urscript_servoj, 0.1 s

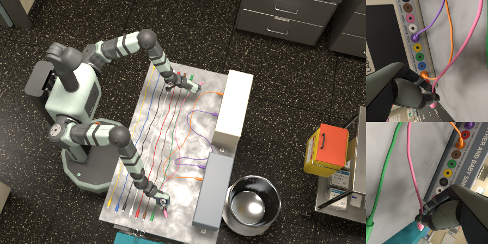R joints 117 -7 -23 102 -3 33 -47, 585 -371 64, 30 -72 -63, 84 51 -17, 0, tips 12 32 105, 13 48 106, 6 37 58, -9 34 52. L joints 123 17 7 106 15 39 -60, 587 322 73, 34 62 -71, -88 48 1, 0, tips 12 -30 105, 14 -45 106, 6 -37 59, -8 -34 53. Torso joints 750. Base. Camera 715 -696 2026, -7 38 -92, 97 25 2
servoj([2.0454, -0.1175, -0.3936, 1.7754, -0.0596, 0.5724, -0.8261]) # right
rq_move(255) # right
set_thumb([0.012, 0.032, 0.105]) # right
set_index([0.013, 0.048, 0.106]) # right
set_middle([0.006, 0.037, 0.058]) # right
set_ring([-0.009, 0.034, 0.052]) # right
servoj([2.1522, 0.2998, 0.1206, 1.8454, 0.2655, 0.6814, -1.0484]) # left
rq_move(255) # left
set_thumb([0.012, -0.030, 0.105]) # left
set_index([0.014, -0.045, 0.106]) # left
set_middle([0.006, -0.037, 0.059]) # left
set_ring([-0.008, -0.034, 0.053]) # left
set_torso([0.750])
set_base([0.000, 0.000, 0.0000])

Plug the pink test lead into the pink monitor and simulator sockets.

servoj([2.0581, -0.1069, -0.5132, 1.7469, -0.3331, 0.5312, -1.1243]) # right
rq_move(254) # right
set_thumb([0.013, 0.037, 0.103]) # right
set_index([0.014, 0.043, 0.105]) # right
set_middle([0.006, 0.036, 0.059]) # right
servoj([2.1851, 0.2708, 0.0590, 1.8660, -0.0236, 0.6415, -1.3067]) # left
set_thumb([0.013, -0.036, 0.103]) # left
set_index([0.014, -0.043, 0.105]) # left
